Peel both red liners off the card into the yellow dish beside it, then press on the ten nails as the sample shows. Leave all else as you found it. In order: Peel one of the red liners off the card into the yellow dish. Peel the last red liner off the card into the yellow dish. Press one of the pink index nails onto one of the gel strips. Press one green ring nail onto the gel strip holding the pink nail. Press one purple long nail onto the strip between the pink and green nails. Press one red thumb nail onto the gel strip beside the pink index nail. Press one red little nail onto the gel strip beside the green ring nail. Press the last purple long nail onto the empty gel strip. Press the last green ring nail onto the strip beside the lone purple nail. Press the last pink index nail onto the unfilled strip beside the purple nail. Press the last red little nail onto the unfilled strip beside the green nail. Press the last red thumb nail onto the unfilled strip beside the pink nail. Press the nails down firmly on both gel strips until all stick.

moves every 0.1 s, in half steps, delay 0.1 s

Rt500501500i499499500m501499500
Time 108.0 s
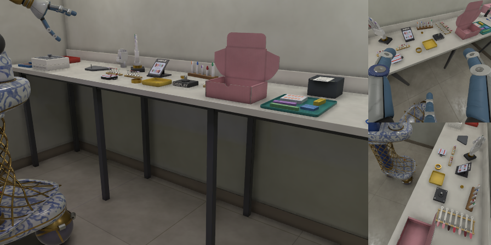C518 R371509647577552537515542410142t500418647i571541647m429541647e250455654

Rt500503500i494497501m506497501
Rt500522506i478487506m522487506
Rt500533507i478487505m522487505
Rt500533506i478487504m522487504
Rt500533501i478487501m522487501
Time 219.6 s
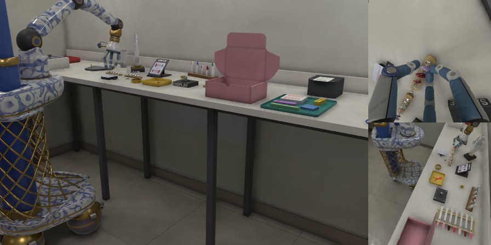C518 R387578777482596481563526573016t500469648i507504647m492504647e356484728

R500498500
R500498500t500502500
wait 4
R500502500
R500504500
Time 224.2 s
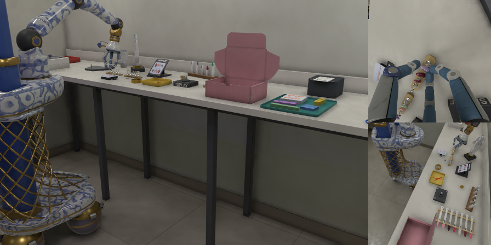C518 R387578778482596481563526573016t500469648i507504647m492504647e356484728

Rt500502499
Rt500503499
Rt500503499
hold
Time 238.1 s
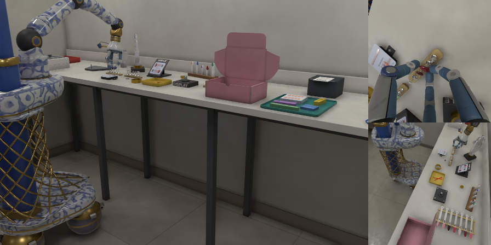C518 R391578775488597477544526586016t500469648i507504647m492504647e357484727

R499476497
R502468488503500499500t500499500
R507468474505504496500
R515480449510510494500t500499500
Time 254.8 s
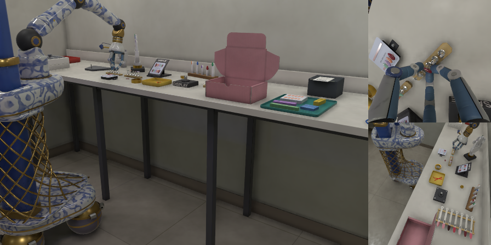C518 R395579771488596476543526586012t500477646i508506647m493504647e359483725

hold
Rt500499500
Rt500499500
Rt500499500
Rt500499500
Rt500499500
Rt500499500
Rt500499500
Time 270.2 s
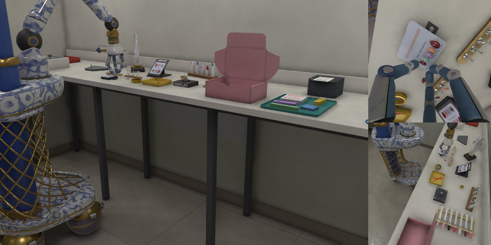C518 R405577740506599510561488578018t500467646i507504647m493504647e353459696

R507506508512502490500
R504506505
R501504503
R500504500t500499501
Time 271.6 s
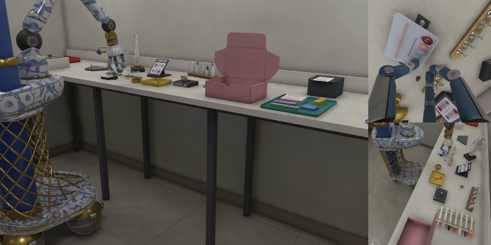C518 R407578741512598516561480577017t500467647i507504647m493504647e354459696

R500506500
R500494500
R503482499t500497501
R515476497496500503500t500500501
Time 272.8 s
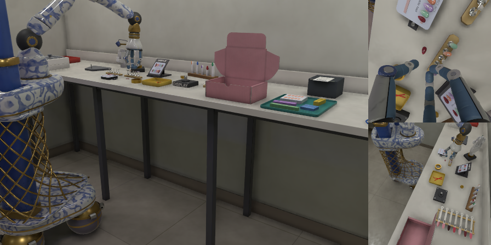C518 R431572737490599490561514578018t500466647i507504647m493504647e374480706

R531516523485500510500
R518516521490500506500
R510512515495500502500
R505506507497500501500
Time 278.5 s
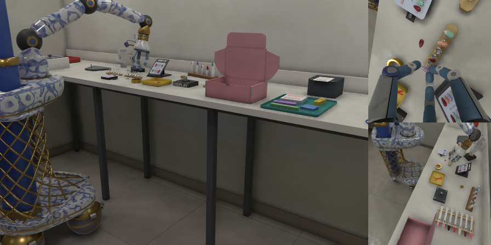C518 R431571740484597482561524576015t500471647i507505646m492505647e377486711

R417494499511498492500
R403502499512498490500
R399504499512500490500
R397504498514500491500
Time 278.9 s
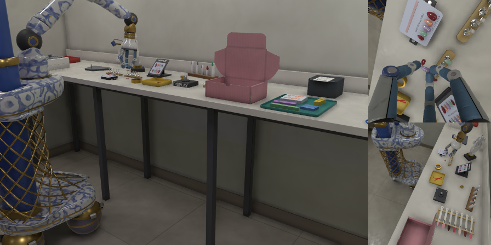C518 R411572740492599490562512578015t500471647i507505646m492505647e362469706

R403504496513500493500
R418508489510500494500
R436514484507498495500
R457518479506498497500
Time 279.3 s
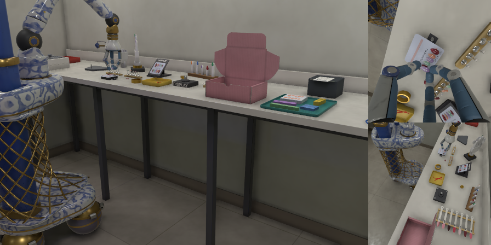C518 R397574738497600497562504578015t500471647i507505646m492505647e350459699

R470518475506500497500
R482514479
R491508486503500499500
R497504494
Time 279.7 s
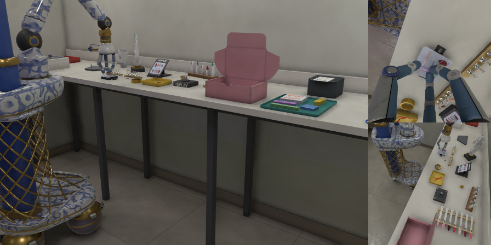C518 R392577735499600501562500579015t500471647i507505646m492505647e348457697

R497502496
hold
hold
hold
hold
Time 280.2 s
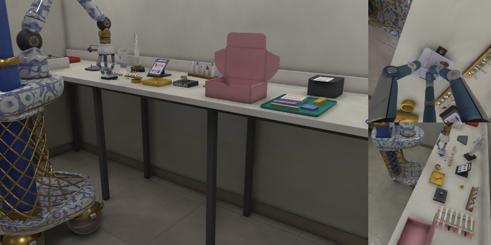C518 R392577734499600501562500579015t500471647i507505646m492505647e348457696

hold
R500506500
R500512500500498500500
R500514500
R500512500
R500508500
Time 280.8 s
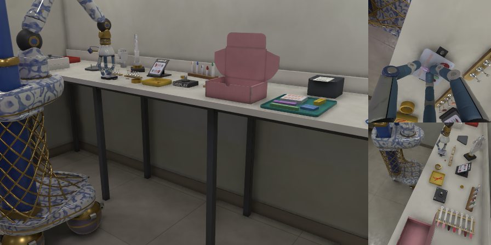C518 R392579734499600501561500579015t500471647i507505646m492505647e349458698

R500506500
hold
hold
R500500500500498500500t500499500i501499500m501499500
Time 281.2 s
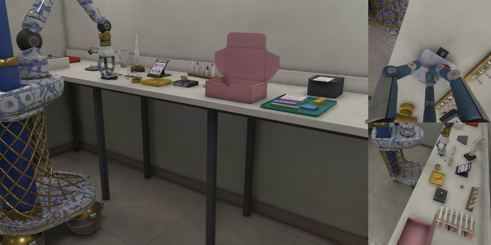C518 R392580734499600501561500579015t500471647i507505646m493505647e350458698

hold
Ri500498500
Rt500499500i499499500
Rt500499500i499500500
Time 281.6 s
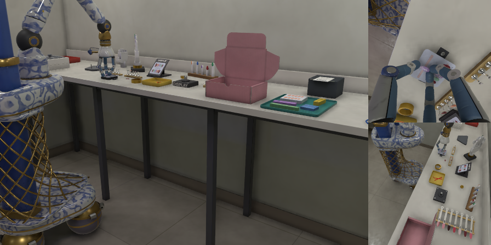C518 R392580734499600501561500580016t500469647i508504647m493504647e350458698

Rt500499500
Rt500499500
Rt500499500
Rt500499500
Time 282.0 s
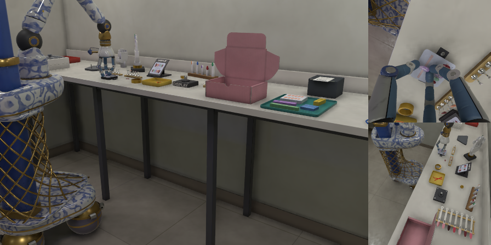C518 R392580734499600501561500580016t500468648i508504647m493504647e350458698

Rt500499500
Rt500499500
Rt500499500
Rt500498500
R500496500
R500492500
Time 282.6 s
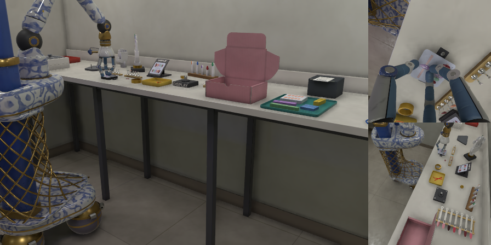C518 R392580734499600501561500580018t500466648i508504647m493504647e350458698

R500490500
Rt500501500
R500496500t500501499
hold
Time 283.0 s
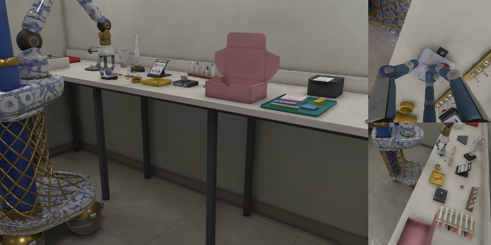C518 R392579734499600501561500580018t500465648i508504647m493504647e349457697

hold
hold
R503496504505502496500
R507490508509502491500
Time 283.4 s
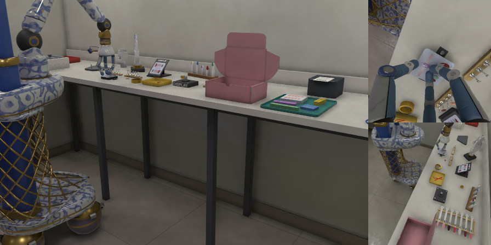C518 R392578735500600502561498579018t500466647i508504647m493504647e349457697

R510490512518502487500
R510494515523502483500
R510500512519502485500
R506504510512500490500
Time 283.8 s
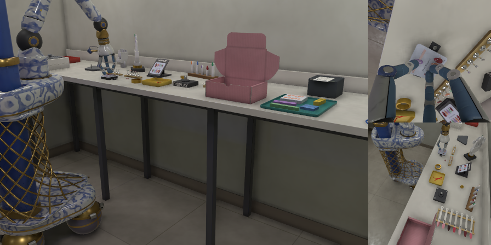C518 R394577737511598515561482577018t500466647i508504647m493504647e346455693

R504506505
R502504501
R500506500
hold
hold
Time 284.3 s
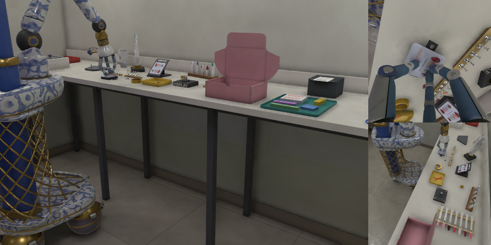C518 R395578738512598517561479577017t500467646i508504647m493504647e347455693

hold
hold
Rt500499501
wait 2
R501494503t500498502
R504482502
R514476507496500503500t500499501
R531476514491498509500t500500499
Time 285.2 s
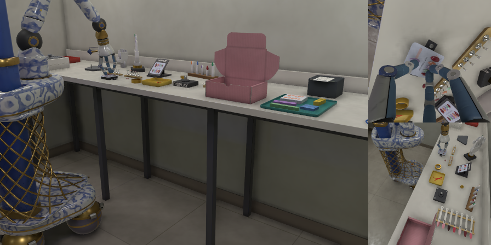C518 R396576738512598517561479577018t500465648i508504647m493504647e346454692

R548484525482496513500
R561486530475496518500t500501499
R566490534471496521500
R566494534474496520500
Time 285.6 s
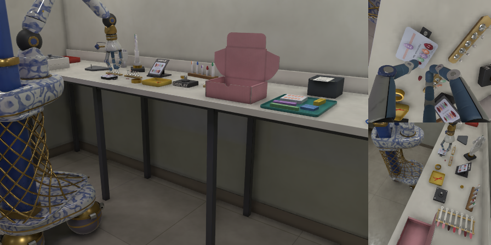C518 R406572743501600502560498580018t500466647i508504647m493504647e356463702

R558500535476496517500
R549506535479498514500
R536512535483498511500
R527516530486498509500
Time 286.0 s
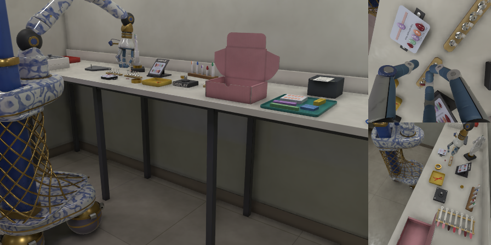C518 R417572750488598485557519580018t500466647i508504647m493504647e367479714

R516516522490498506500
R509510514
R503504506499500502500
R503502504499500502500
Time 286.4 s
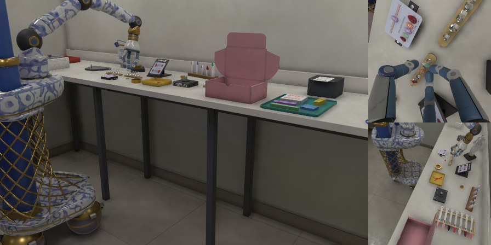C518 R420575754485597479555526579018t500466647i508504647m493504647e371486718

hold
hold
hold
hold
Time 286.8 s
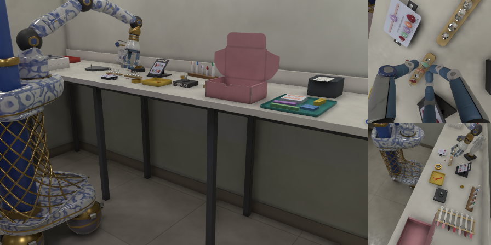C518 R420575754484596479555527579018t500466647i508504647m493504647e371487718

hold
R498504499
R497510496
R496514495500502500500
R497512494
R497510496499502497500
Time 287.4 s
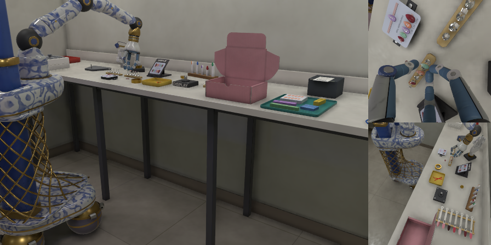C518 R419577754484596479556527579018t500466647i508504647m493504647e371487718

R499508497
R498504499
R499502497
hold
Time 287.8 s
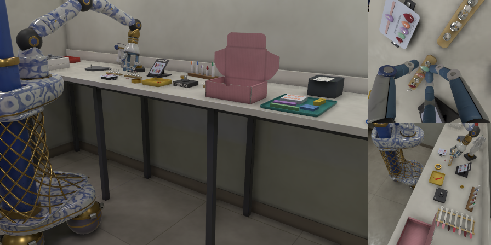C518 R419579753485596479556526578018t500466647i508504647m493504647e371487718

hold
R500500500
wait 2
Rt500501501
hold
Rt500502500
Rt500503500
hold
Rt500503500
Rt500503500
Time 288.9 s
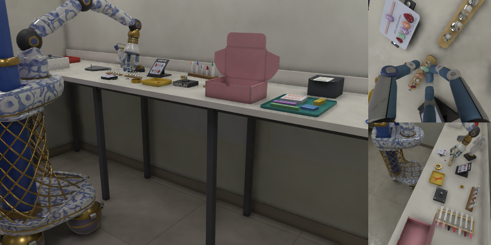C518 R419579753485596479556526578015t500471647i507504647m493504647e371487718

Rt500503500
hold
Rt500503500
hold
hold
Rt500501500
Rt500500499
Rt500499500
hold
Rt500502500
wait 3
Rt500501500
R500498500t500500499
Rt500499500
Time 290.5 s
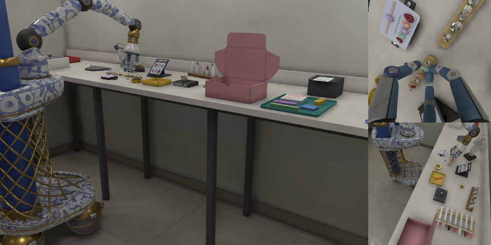C518 R419579753485596479556526578014t500471648i507504647m493504647e371487718

R500498500
R500496500t500501500
hold
R500496500
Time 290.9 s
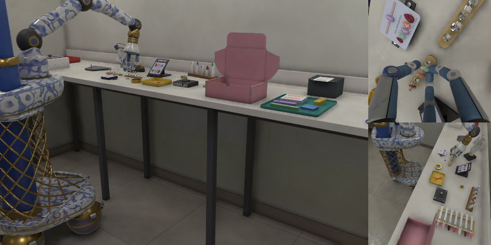C518 R419578753485596479556526578015t500471648i507504647m493504647e371486718

hold
hold
Rt500502500
hold
hold
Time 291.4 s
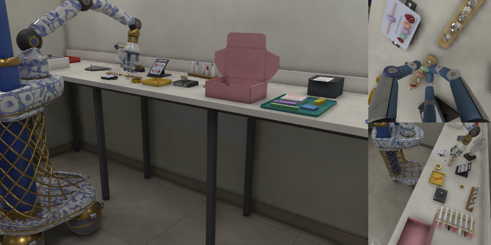C518 R419578753485596479556526578014t500471648i507504647m493504647e371486718

R500486500t500501500
R496474498t500499500
R486468493503502499500i499500500
R470470484506502497500t500499500
